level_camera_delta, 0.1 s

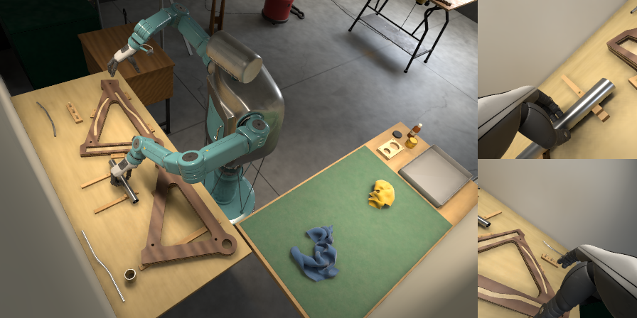R -360 1025 1210, 0 100 0, -93 0 -38, 96, tips 15 -12 123, 21 106 124, 4 106 125. L -304 1242 764, 0 100 0, 80 0 60, 23, tips 15 -27 124, 21 -64 125, 4 -65 125. Base. Camera 1275, 13 79 60, 99 -16 0

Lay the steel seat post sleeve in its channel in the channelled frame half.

R500500500 L499480505500500500485t501484496i500511497m500505498
